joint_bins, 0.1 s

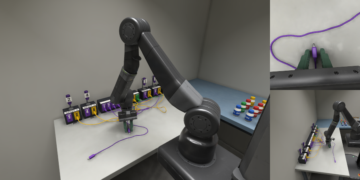R joints -26 51 101 13 37 -147, 422 138 15, -19 6 -98, 31 95 -1, 27. Torso joints 495. Base. Camera -173 452 585, 78 -48 -40, -53 -85 -2

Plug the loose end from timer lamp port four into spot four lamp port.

128 128 128 128 128 128 9 128 128 128 128
